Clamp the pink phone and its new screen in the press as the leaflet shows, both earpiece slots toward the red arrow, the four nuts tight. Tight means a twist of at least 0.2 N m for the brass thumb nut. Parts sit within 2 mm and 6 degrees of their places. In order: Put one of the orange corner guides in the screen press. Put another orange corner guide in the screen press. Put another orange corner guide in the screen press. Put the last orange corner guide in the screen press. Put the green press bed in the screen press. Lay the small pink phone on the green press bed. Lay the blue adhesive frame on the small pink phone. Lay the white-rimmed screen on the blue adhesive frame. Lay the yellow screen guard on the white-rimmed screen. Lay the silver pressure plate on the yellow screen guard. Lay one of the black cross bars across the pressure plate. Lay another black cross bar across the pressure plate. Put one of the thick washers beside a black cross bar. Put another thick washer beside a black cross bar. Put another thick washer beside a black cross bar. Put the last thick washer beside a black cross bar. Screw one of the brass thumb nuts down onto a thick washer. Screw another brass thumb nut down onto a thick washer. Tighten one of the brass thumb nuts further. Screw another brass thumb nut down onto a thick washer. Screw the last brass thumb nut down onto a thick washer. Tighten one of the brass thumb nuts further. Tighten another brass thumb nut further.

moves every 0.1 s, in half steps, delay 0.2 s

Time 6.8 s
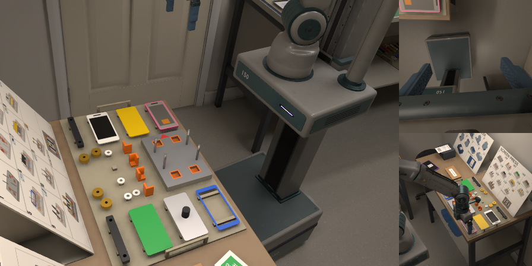C541 R505628513500600499444500583110e579522517

hold
B505500500
B518500500
B534500500
B543500500
B542500500
B530500500
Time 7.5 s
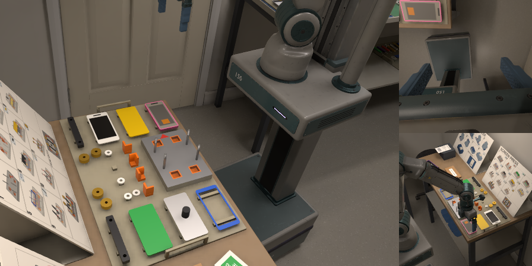C541 R497628508500600499445500583110e573522513

B514500500
hold
hold
hold
hold
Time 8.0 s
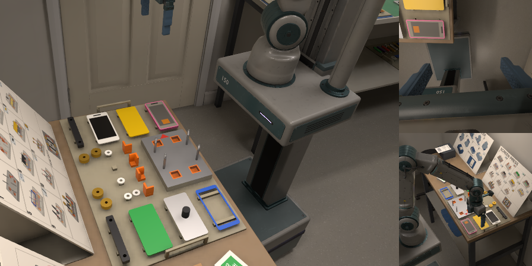C541 R489628502500600499445500583110e562522506

hold
hold
R499510484500500500460
R495524465500502500460
R491542438500502500460
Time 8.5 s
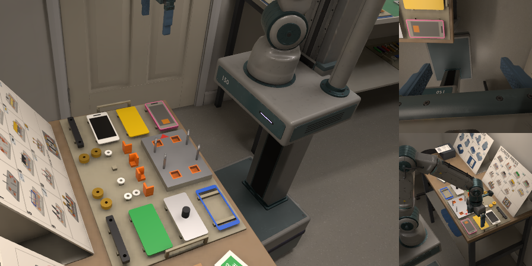C541 R489628502500600499445500583110e562522506

R489554420500504500460
R488562407500504500461
R487564402499504502500
R487566402497504501500
R489566403497504501500
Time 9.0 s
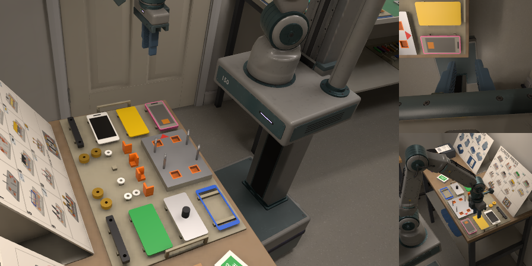C541 R486641483500600500447500585029e552525501

R489566403499504502500
R488566400499504502500
R488566400498504499500
R488566404498504499500
R490564408499504502500
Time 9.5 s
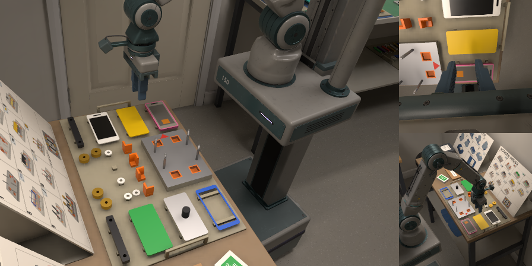C541 R483659456500600499450500587029e534533488

R491558414499504502500
R493544432
R494530455499502502500
R496514478499502502500
hold
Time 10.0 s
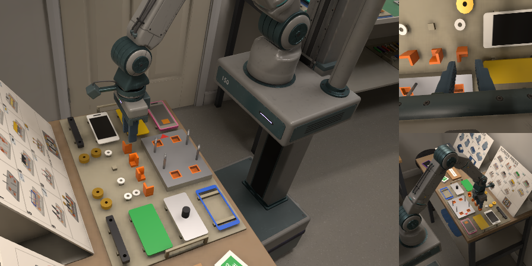C541 R481674435500600500453500588029e523546471

hold
hold
hold
hold
R498514503
R495526507
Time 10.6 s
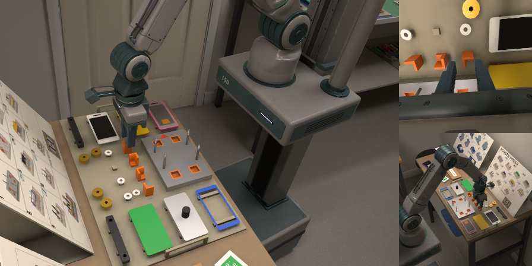C541 R480675433500600499454501589029e523548469

R497532505
R499528502500498500500
R500518500
hold
hold
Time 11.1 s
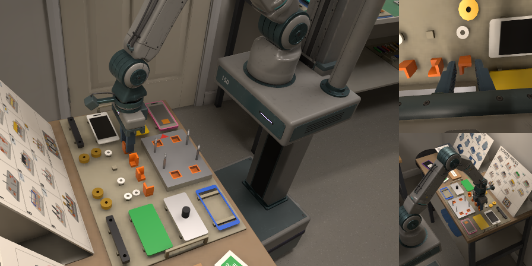C541 R480681434500600499453500588029e520552467

R502500501500500500483
hold
hold
hold
hold
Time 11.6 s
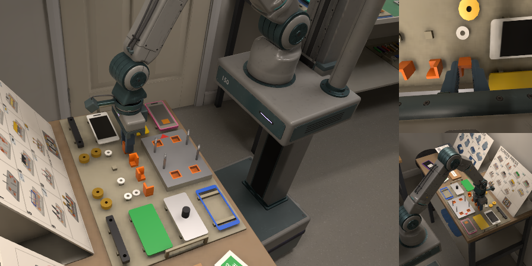C541 R480681434500600499453500588018e519552467

hold
R500480500
R504458498
R525438485
R549432468
R572438452
R587452443
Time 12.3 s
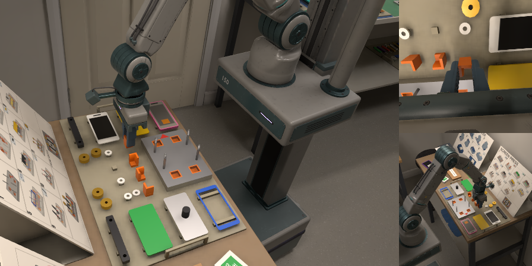C541 R482674433500600499453501588019e524547469

R595464439
R594478441
R581504449498502499500
R563532461
R536550476
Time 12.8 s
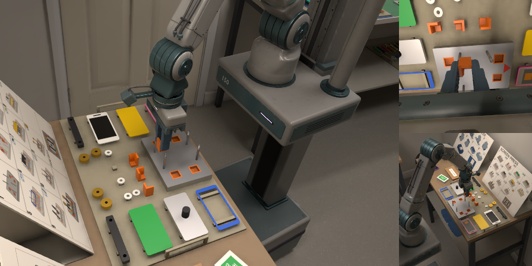C541 R504662418499600499453501588019e540539466

R514554490
R501548498
R500538500
R500522500
hold
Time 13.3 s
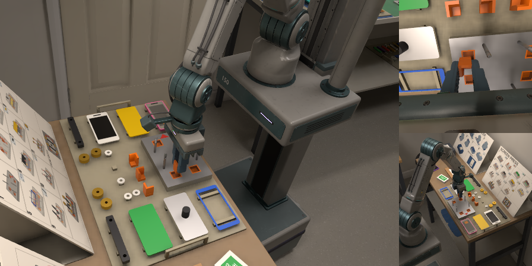C541 R513673413500600499454501589019e540544457

hold
hold
R495500504
R493500507502498501500
R494500505
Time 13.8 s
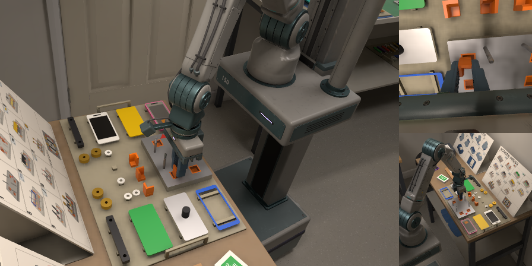C541 R513676413500600498454501589019e539546456

R499502502
R500506500
R500508500
R500508500
R500510500
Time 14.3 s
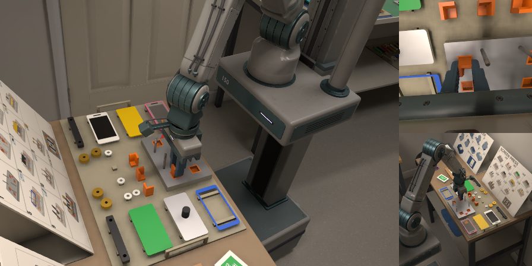C541 R512677414499600499453500588019e539546456

R500510500
R500510500
hold
hold
R500504500500500500510
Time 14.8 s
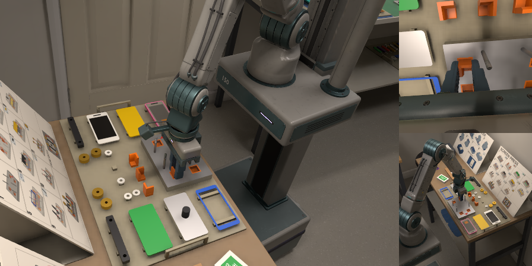C541 R512679414499600499453500588019e538547454

R500504500500500500506
hold
hold
R500488500
R500468500
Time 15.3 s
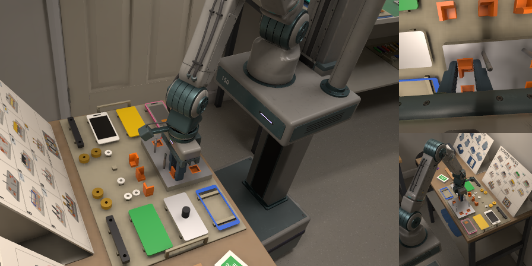C541 R512679414499600499453500588025e538548454

R499446502
R494430501
R474438499
R442462497
R416496496501500498505
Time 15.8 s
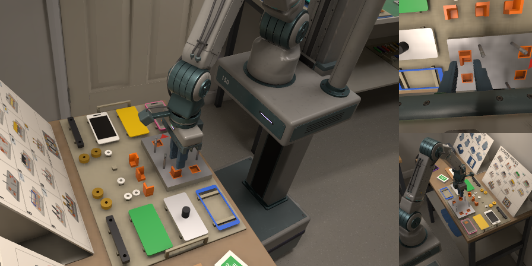C541 R511667413499600499453501588025e541542460

R407526495
R425542497500502500500
R458546498
R486536500
R497518501
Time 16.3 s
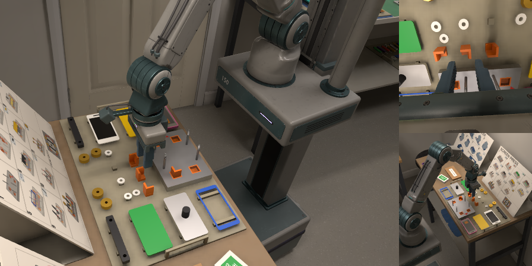C541 R491671412500600500454500589030e531548459

hold
hold
R501514498
R502530497
R501538498
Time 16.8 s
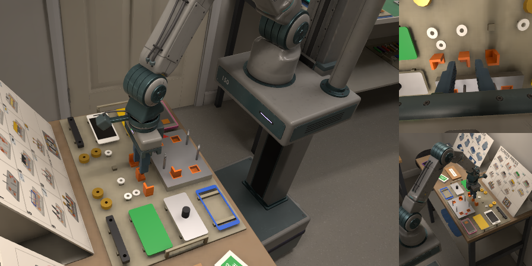C541 R491674412500600499454500589030e529551457

R500532500
R502518501
hold
hold
R500500500500500500483
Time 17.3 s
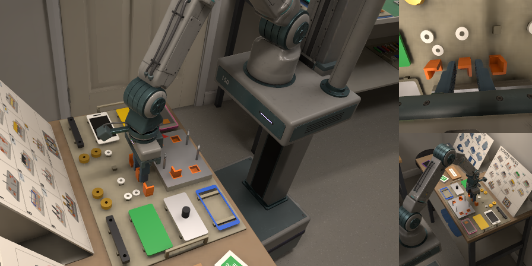C541 R491681412500600499454500589030e526555454

hold
hold
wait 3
R500480500
R501454503
R502424511
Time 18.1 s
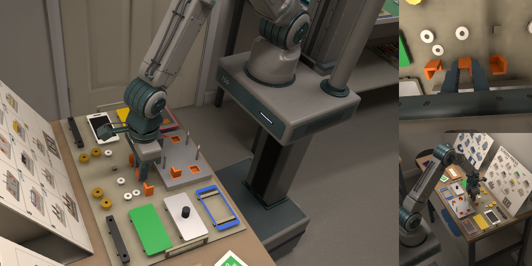C541 R491681412500600499454500589019e527555454

R506410526
R515424556503500499500
R523452586
R528486601
R528514601502500501500
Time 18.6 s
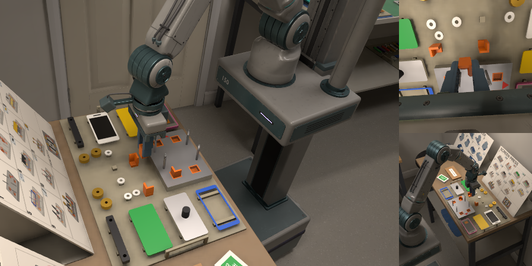C541 R493664418499600500454500589019e534543464

R521542572
R512560540
R504560515
R499544504
R500522500
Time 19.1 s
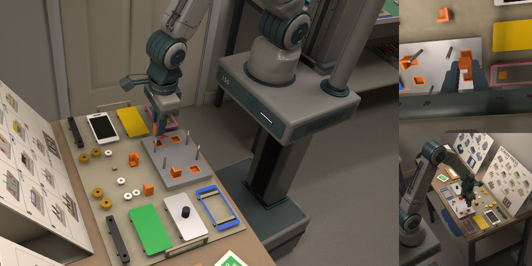C541 R499669439499600501454499589019e535538472

R500508500
hold
hold
R502502501
R503506499
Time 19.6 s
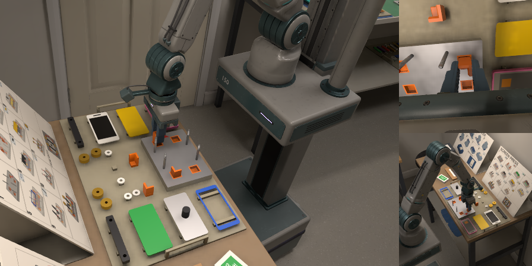C541 R499675440499600501454499589019e532542469

R503508499
R500510500
R500512500
R500512500
R500510500
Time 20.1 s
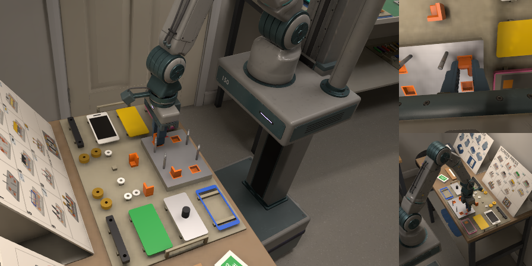C541 R499677440499600501454499589019e531542468

R500508500
hold
hold
R500506500500500500510
R500506500500500500506
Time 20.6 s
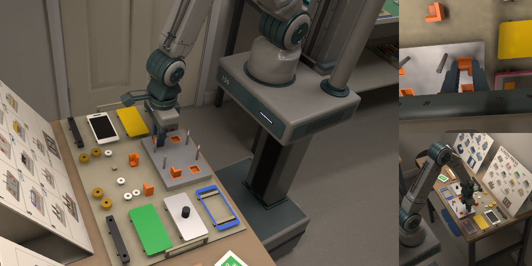C541 R499679440499600501454499589019e530543467

hold
hold
R500486500
R500468500
R498446499
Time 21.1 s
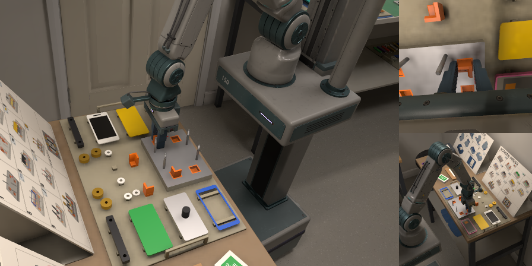C541 R499679440499600501454499589025e530544467

R497430498
R484436482
R463462458
R448498438498500499505
R442526429
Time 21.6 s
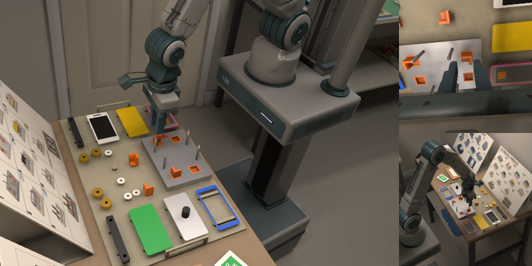C541 R497665437499600500454499589025e537537473

R453542444498500499500
R474548468
R491536489
R499516497
hold
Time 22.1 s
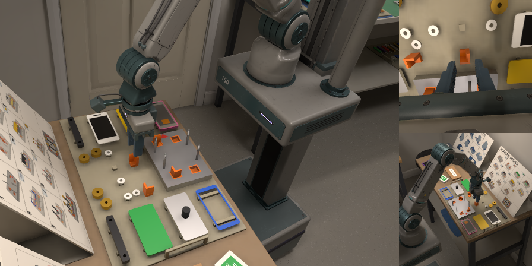C541 R485673423500600500454500589030e527548464

R500500500
hold
R500508500
R500522500
R500532500
R498534499
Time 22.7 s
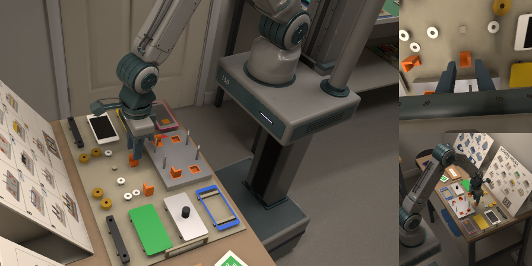C541 R485675423499600499454500589030e526549463

R500526500
R500512500
hold
hold
R500500500500500500483
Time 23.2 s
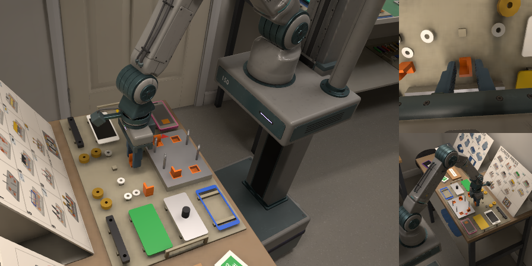C541 R485681423499600500454500589030e523553460

hold
hold
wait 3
R500476500
R502450501
R510422510
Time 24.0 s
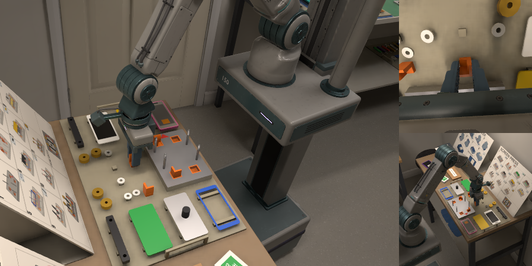C541 R485681423499600500454500589019e523553460

R521410522
R547426544
R574456565
R588488577
R588514577
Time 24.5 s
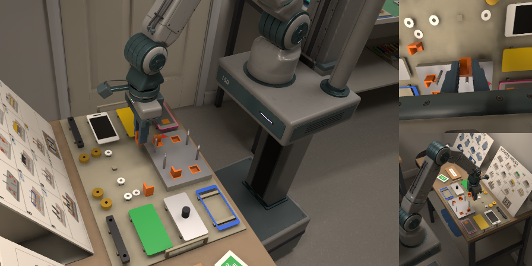C541 R491663428499600499454500589019e534540469

R569542559
R545560538
R521560519
R505548506
R500526500
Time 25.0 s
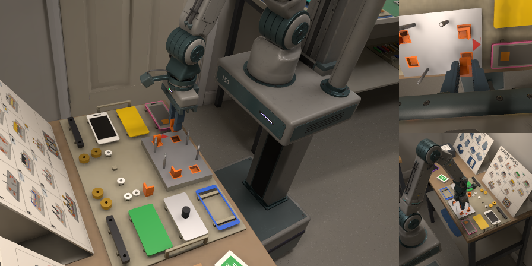C541 R510669445499600499454500589019e541534475

hold
hold
R500498500498500499500
hold
hold
